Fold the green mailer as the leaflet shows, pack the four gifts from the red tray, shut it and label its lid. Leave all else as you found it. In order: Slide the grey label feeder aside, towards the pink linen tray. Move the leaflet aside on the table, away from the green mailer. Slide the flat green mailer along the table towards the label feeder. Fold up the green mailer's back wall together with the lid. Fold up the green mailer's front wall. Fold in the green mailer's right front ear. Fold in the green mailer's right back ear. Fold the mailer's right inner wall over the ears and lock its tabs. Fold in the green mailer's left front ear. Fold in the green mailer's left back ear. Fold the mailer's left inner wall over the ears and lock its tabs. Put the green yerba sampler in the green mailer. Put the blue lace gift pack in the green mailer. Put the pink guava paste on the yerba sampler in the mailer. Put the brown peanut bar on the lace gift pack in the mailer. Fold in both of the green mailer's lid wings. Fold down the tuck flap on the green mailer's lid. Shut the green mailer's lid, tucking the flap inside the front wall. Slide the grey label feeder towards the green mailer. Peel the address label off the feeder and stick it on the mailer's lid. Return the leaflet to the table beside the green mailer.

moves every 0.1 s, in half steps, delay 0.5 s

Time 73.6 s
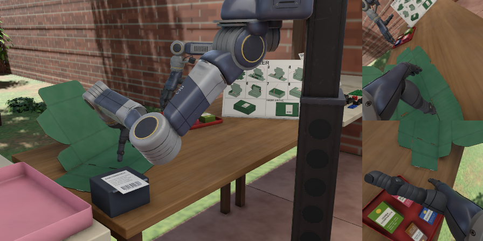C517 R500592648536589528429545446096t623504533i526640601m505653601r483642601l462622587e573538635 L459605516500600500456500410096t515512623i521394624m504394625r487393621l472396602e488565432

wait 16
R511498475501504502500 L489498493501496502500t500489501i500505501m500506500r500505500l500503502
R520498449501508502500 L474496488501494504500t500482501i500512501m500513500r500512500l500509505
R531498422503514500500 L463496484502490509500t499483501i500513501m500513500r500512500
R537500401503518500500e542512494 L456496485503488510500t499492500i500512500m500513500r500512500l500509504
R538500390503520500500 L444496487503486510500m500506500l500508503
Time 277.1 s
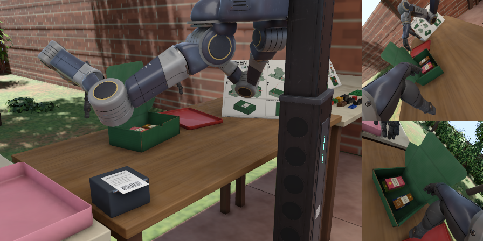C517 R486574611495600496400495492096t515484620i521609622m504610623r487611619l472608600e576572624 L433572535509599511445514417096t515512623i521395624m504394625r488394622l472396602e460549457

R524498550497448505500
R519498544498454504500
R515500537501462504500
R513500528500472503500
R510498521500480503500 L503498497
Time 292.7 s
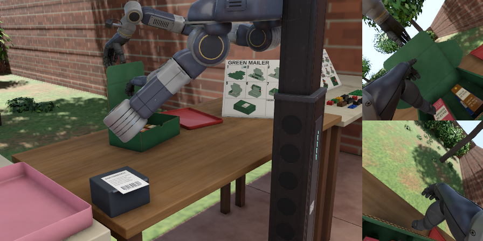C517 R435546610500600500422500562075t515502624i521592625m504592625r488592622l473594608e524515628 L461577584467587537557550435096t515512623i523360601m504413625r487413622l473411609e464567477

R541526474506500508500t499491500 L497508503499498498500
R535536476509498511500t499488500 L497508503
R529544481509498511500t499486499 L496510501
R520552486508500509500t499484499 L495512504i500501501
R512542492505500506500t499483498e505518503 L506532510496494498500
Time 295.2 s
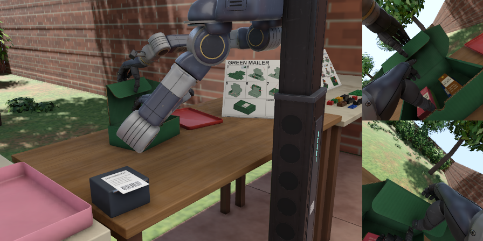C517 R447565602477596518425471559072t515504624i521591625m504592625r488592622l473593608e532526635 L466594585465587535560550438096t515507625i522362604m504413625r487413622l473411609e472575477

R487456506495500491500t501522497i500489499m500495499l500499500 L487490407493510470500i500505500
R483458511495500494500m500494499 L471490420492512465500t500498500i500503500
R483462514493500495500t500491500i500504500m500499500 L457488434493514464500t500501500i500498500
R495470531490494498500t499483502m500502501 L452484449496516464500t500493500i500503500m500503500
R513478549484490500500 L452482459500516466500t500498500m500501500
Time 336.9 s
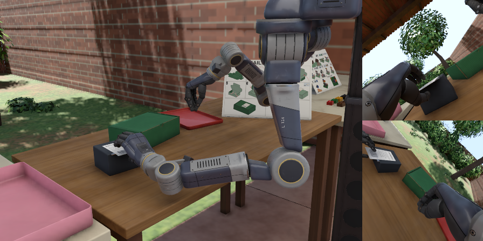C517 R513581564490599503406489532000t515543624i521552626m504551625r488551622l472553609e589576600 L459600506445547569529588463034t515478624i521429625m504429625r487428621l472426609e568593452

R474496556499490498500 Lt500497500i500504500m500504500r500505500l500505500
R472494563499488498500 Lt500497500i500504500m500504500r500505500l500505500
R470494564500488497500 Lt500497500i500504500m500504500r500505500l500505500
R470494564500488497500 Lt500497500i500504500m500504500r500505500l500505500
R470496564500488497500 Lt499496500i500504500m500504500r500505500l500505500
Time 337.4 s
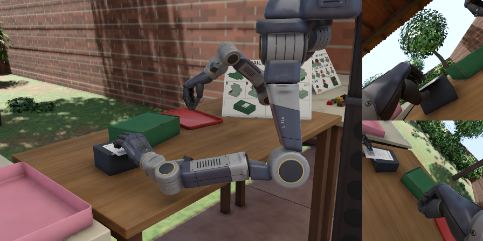C517 R509580570491600503405491528000t515543624i521552626m504551625r488551622l472553609e590574604 L459600506445547569529588463027t515474624i521432625m504433625r487433621l472431609e568593452

R470494564500490497500 Li500504500m500505500r500505500l500505500
R469494565499490498500 Lt500496500i500504500m500505500r500505500l500505500
R469494565499488498500e491470523 Lt500496500i500504500m500505500r500505500l500505500
R470496564500488497500e488466523 Lt500496500i500504500m500505500r500505500l501505500
R472494563500490497500 L503496500t500496500i500504500m500505500r500503500
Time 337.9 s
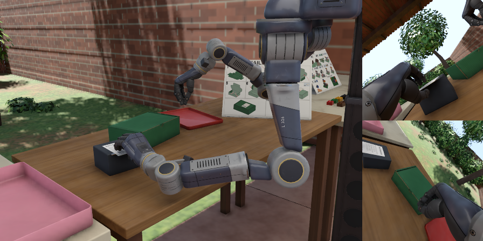C517 R501579587494600502402494517000t514543624i521552626m504551625r488551622l472553609e592569610 L459600506445547569529588463016t516470624i521438625m504439625r487441622l472439609e568593452

R471494561500490497500 L503484500t500496500i500505500m500504500
R472496560500490497500 L504472499t500496500i500505500
R477496551499492498500 L503466497t500495500m500500499
R483496538499494498500 L503462497t500494500m500499500
R489494527500494500500 L504456499t501495498i500503499m500502499r500504500l500504500
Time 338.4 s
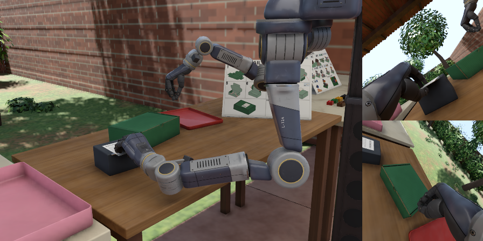C517 R492578605497600501400497507000t514543624i521552626m504551625r488551622l472553609e589561616 L459600506445547569529588463004t515464624i521444625m504446625r487448622l472446609e568593452

R493496519 L504450499t501490496i499507497m500505498
R496498511 L502446499t502485494i499510496m501508497l500503500
R500500503502500499500 L503446500t502483493m501506497
L503446500
L502448499i499510496m500505498
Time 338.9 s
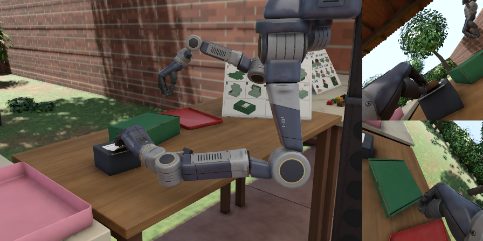C517 R486577619500600499400500499000t514543624i521552626m504551625r488551622l472553609e584554618 L459592507445547569529588463000t515461625i521448626m504447626r487449622l473448609e568592450

L502452499
L502456499
L502470499
hold
hold
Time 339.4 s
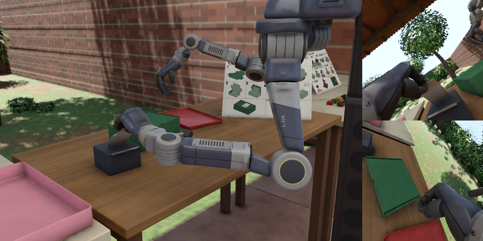C517 R485577622500600500400500497000t514543624i521552626m504551625r488551622l472553609e583553618 L459578507445547569529588463000t515459624i521449626m504449625r487453622l473451609e566591443

hold
L504498499
L505498503
L513502531501498502500e507506515
L522504560503494503500e514512535
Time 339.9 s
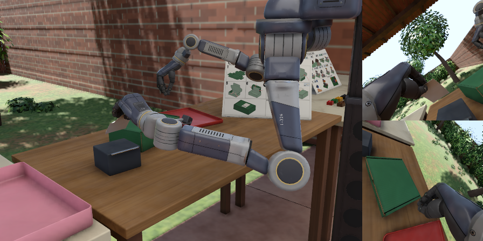C517 R485577622500600500400500498000t514543624i521552626m504551625r488551622l472553609e583553618 L459570506445547569529588463000t515460624i520449625m504449625r487453622l473451609e564589439

L525500573503494503500e519514544
L524496574503494503500e512510539
L521496571503492503500e507508530
L518498568503492503500e503508529
L518500568501494502500
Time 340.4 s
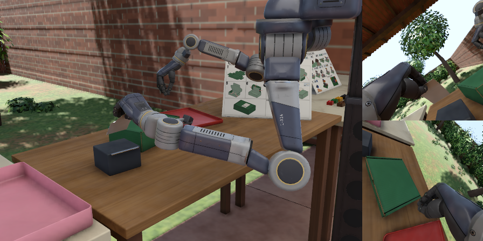C517 R485577621500600500400500498000t514543624i521552626m504551625r488551622l472553609e583554618 L461571511444546569529589464000t515460624i520449625m504449625r487453622l473451609e566591443

L517500570503494500500t501485494m501506497
L515500571503492500500
L512500571501492502500
L512498571500494500500
L511498569500494500500
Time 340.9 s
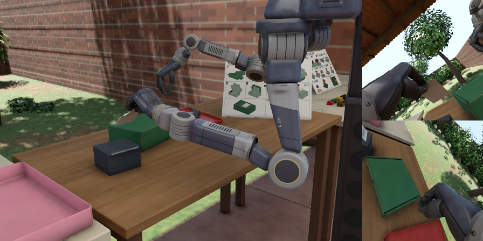C517 R485577622500600500400500498000t514543624i521552626m504551625r488551622l472553609e583554618 L466570531438543566529590468000t515460624i520449625m504449625r487453622l473451609e568593452

L510500568500494500500
Ri500497499 L510500568500494500500e517490580
L507498567502492499500e521484584
L506498566502492499500e528476592
L505498561500494500500e537464602
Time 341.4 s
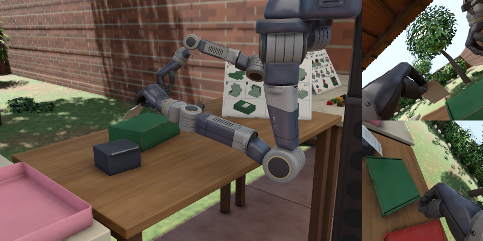C517 R485577622500600500400500498000t514543624i521552626m504551625r488551622l472553609e583554618 L469570551434542562531591471000t515460624i520449625m505449625r487453622l473451609e570594469

L508498562500494500500e542450609
L506500560499494498500e539438606
L505500556500494500500e530432598
R500498497 L503498553500494500500
L502500548498492501500
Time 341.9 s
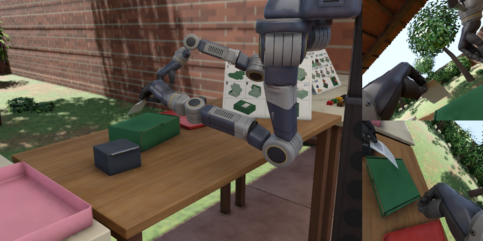C517 R485577622500600500400500498000t515543624i522552626m504551625r488551622l472553609e583554618 L470570570430542558533591474000t515460624i520449625m505449625r487453622l473451609e577589492

L498502541500492503500
L497504534500494503500
L497502518498496501500
L498500504498498501500
hold
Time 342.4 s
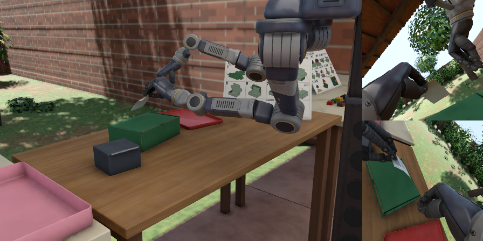C517 R485577622500600500400500498000t515543624i522552626m504551625r488551622l472553609e583553618 L471570586427543554535590475000t515460624i520449625m505449625r487453622l473451609e585570517

L502498496
hold
hold
hold
hold
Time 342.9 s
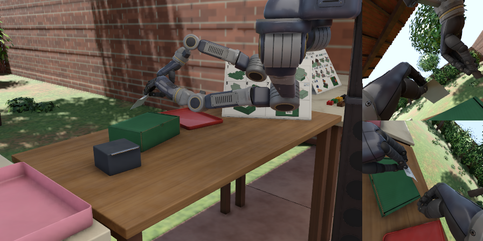C517 R485577622500600500400500498000t515543624i522552626m504551625r488551622l472553609e583553618 L470571592424542550535591476000t515460624i520449625m505449625r487453622l473451609e585563524

L499498496
L498498494
hold
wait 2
L503516497
L505534496
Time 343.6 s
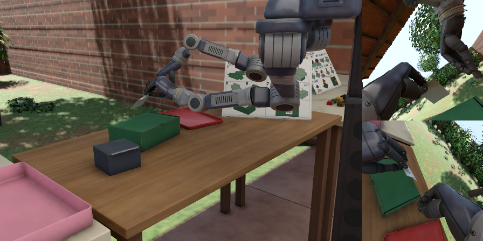C517 R485577622500600500400500498000t515543624i522552626m504551625r488551622l472553609e583553618 L470571592424542550535591476000t515460624i520449625m505449625r487453622l473451609e585563524

Ri499496499 L505540493
L506540492
L511538491
L515534490501500502500
Ri500497499 L520532486503500503500e503496503
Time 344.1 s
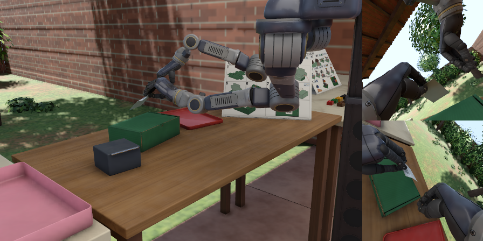C517 R485577622500600500400500498000t515543624i522552626m504551625r488551622l472553609e583553618 L471575592424542550535591476000t515460624i520449625m505449625r487453622l473451609e584563524

L521530485503500503500e501488510
L518528487504500505500e493480516
L514526488505500506500e482472525
L508526488504498507500e469462534
L508520494502500506500e463458537
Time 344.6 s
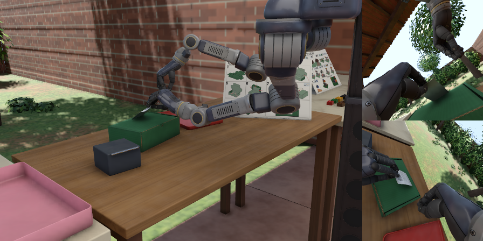C517 R485577622500600500400500498000t514542624i521552626m504551625r488551622l472553609e583553618 L473584590424541550534591477000t515460624i520449625m505449625r487453622l473451609e584564523

L506510498503502503500e471468525
Le483484511
L502498496
hold
hold
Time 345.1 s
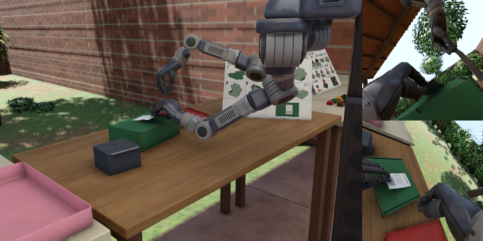C517 R485577622500600500400500498000t514542624i522552626m504551625r488551622l472553609e583553618 L477593587421535551528594480000t515460624i520449625m505449625r487453622l473451609e580555530

hold
R480500483
R455500465500502500500
R435504448500504500500
R422510435501506502500e436478468
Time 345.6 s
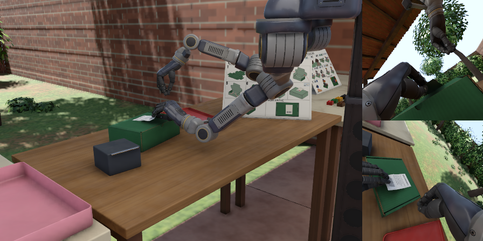C517 R485577622500600500400500498000t514542624i522552626m504551625r488551622l472553609e583553618 L478593587422534552528594481000t515460624i520449625m505449625r487453622l473451609e578553532

R421522428501510502500e435480460
R429532429501516502500 Lt501486495m500506497
R455552441501522502500
R484568459501526502500
R500562479500520500500
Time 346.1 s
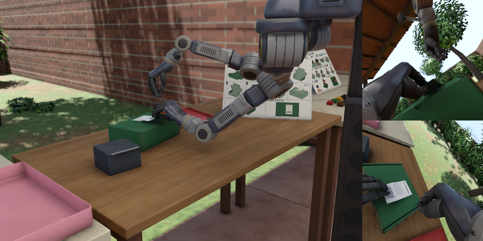C517 R474578614500600499400500500000t514542624i522552626m504551625r488551622l472553609e575551614 L477593587422534552528594480000t515460624i520449625m505449625r487453622l473451609e578553532

R505542490500510500500
R505528496
R505522496
R503520497
R503524497t501510497i499495498m500498499
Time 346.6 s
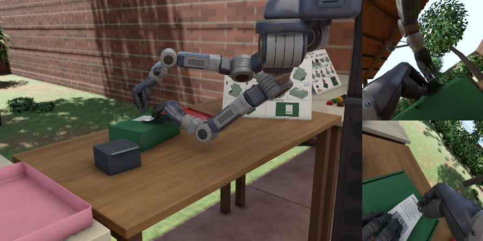C517 R461593599500600500402500518000t514542624i522552626m504551625r488551622l472553609e564553603 L477593587422534552528594481000t515460624i520449625m504450625r487453622l473451609e578553532

Rt502516493i499492496m500497498
R504526499t503518493i499491496
R504526499500500497500
hold
hold
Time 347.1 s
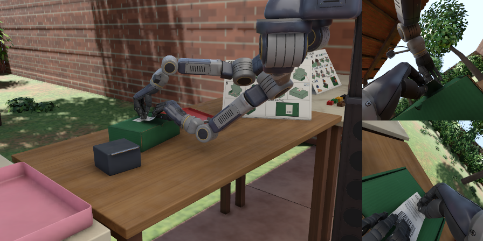C517 R461597599499600500402499520000t514542624i521550626m504551625r488551622l472553609e565555602 L478593587422534552528594480000t515460624i520450625m504450625r487453622l473451609e578553532

Lt500492497i500504498m500503498
Lt500501500i500501500m500501500
Lt500502500i500498500m500498500r500498500l500498500
Lt500503500i500497500m500497500r500497500l500497500
Lt500503500i500493501m500495500r500495500l499495500
Lt500507500i500490500m500490500r500488500l500490500
